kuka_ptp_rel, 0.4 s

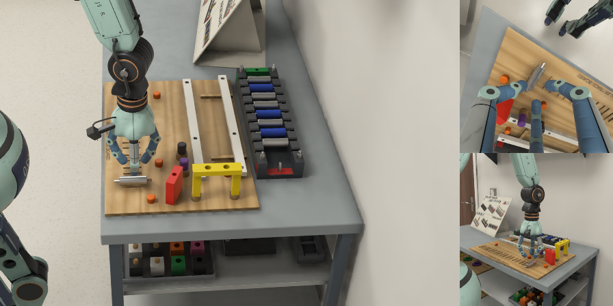R joints 13 22 134 4 20 -108, 340 -75 926, 0 1 -100, -2 100 1, 34, tips 0 -25 146, 21 12 147, -22 12 146. Torso joints 320. Base. Camera 340 -1303 1951, 13 77 -63, 99 -11 6

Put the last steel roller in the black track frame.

PTP_REL {A1 -0.02, A2 1.46, A3 0.62, A4 -0.93, A5 -2.19, A6 0.82}
GRIP(33.6)
